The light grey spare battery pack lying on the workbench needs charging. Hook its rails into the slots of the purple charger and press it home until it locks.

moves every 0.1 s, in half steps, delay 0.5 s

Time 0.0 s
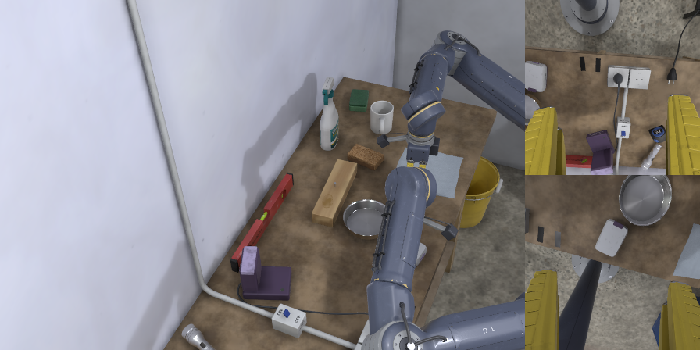C544 R575821566500600500530500596110e608776644 L554810491500600500471500404110e535773410

hold
R502516498500502500500 L498502502500496500500
R501540496500506500500 L495506505500490500500
R503570494500512502500 L491512507500482500500
R505594491500516502500 L487516510500478500500
R509608491500518502500 L488516512500476500500
R507614489500518502500e486586498 L486516512500474500500
R507614489500518502500e487588496 L486518512500472500500
R507612489500518502500e491584493 L486518512500474500500
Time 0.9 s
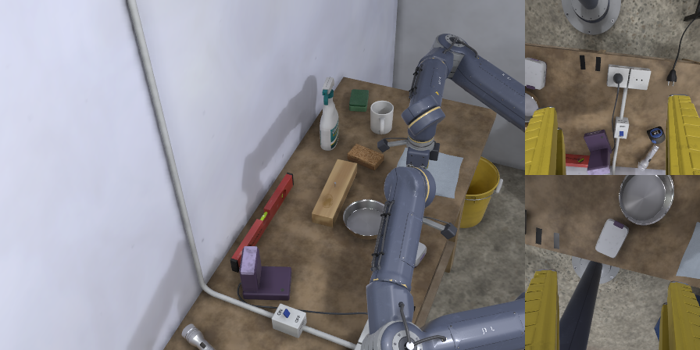C544 R575827565500600500532500595110e607779644 L553811492500600500476500403110e535773411

R507612491500520502500e497582494 L488516512500474500500
R507610493500520502500e501582494 L488516512500474502500
R505596495500518502500e505572493 L487516510500476502500
R502576498500514502500e505556495 L489512508500480500500
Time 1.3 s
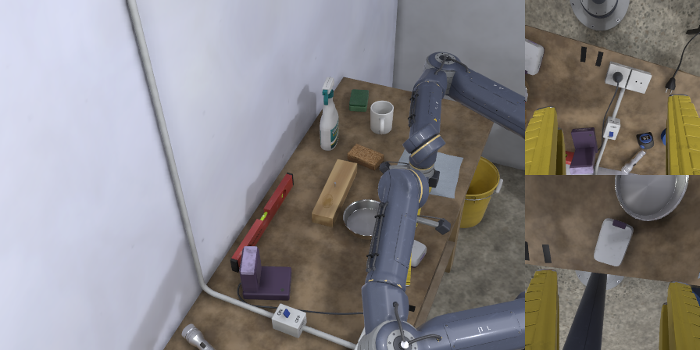C544 R576846564499600501543500590110e604794645 L551814494500600500491500400110e533776412

R500546500500508502500 L495508505500488500500
R500518500 L498504502
hold
hold
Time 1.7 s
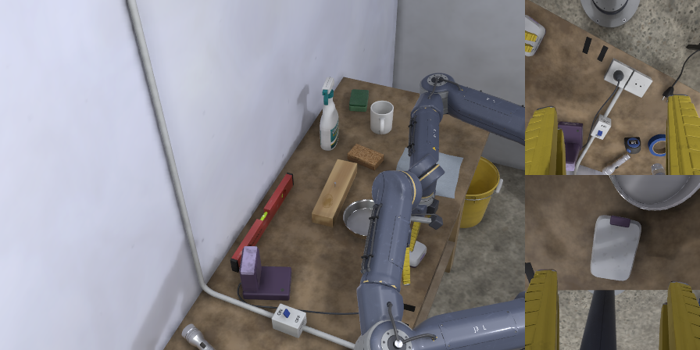C544 R577872561499600501557500582110e603811643 L548818497500600500513500401110e532779415

R498504500
R498524500
R498546502
R500558502
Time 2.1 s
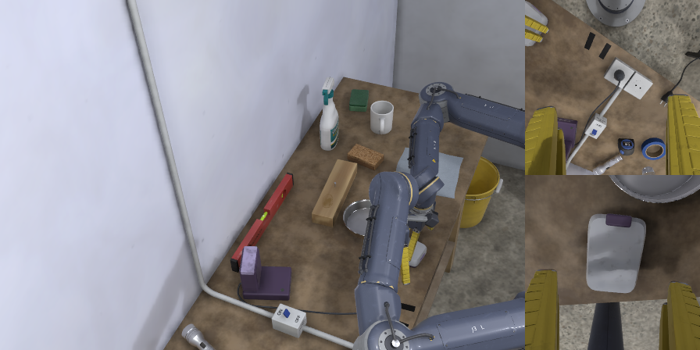C544 R578881561498600502561500580110e604819643 L546819498500600500520500402110e531781416

R500558500
R500546500
R500530500
R500514500
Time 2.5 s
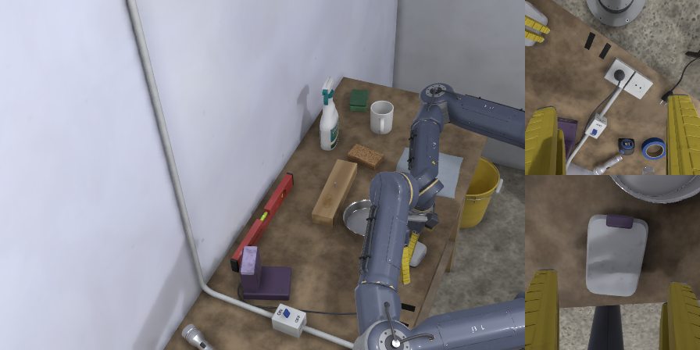C544 R577884561498600502561500580110e605820642 L546819498500600500520500402110e531781416

hold
R500500500
hold
R500500500500500500460
